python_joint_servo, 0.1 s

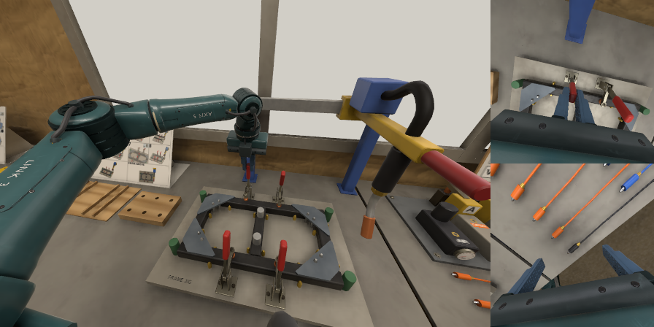R joints 103 126 -99 129 -95 96 -147, 192 -496 73, 1 0 -100, -50 -87 0, 110. L joints 103 23 -95 80 -87 86 -123, 556 91 166, 18 0 -98, 0 -100 0, 13. Torso joints 376. Base. Camera 117 17 463, 83 16 -54, 19 -98 0
right.servo_j([1.801, 2.191, -1.722, 2.243, -1.654, 1.671, -2.564])
right.gripper.move(0.110)
left.servo_j([1.805, 0.396, -1.665, 1.392, -1.514, 1.506, -2.149])
left.gripper.move(0.013)
torso.move(0.376)
base.move(0.000, 0.000, 0.000)

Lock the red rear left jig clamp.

left.servo_j([1.798, 0.415, -1.658, 1.441, -1.481, 1.529, -2.121])
left.gripper.move(0.000)
